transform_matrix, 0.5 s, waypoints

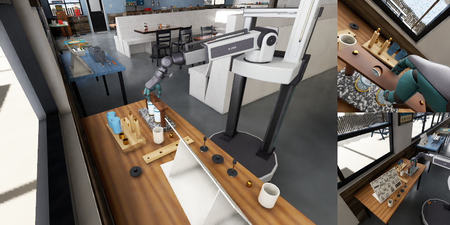R 611 -378 168, 0 -1 -100, 95 -32 1, 50, tips 15 13 122, 24 78 123, 7 79 123, -8 28 65, -17 31 56. Base. Camera 1251 397 683, -60 -60 -53, -69 72 -4
matrix: 0.318 0.948 0.002 0.611 0.948 -0.318 -0.014 -0.378 -0.012 0.006 -1.000 0.168; gripper: 0.050; thumb: 0.015 0.013 0.122; index: 0.024 0.078 0.123; middle: 0.007 0.079 0.123; ring: -0.008 0.028 0.065; little: -0.017 0.031 0.056
base: 0.000 0.000 0.000

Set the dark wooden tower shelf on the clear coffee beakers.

matrix: 0.318 0.948 0.003 0.611 0.948 -0.318 -0.014 -0.377 -0.013 0.007 -1.000 0.158; gripper: 0.058; thumb: 0.015 0.008 0.123; index: 0.024 0.083 0.123; middle: 0.007 0.084 0.123; ring: -0.009 0.028 0.065; little: -0.017 0.031 0.057
